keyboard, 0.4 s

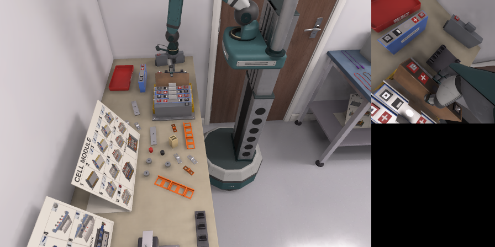R -93 815 1144, 2 80 -60, -4 60 80, 28, tips 15 31 124, 20 74 125, 4 74 126. Base. Camera 936, -1 74 67, 100 1 0

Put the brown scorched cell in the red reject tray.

> r10 w1 x15
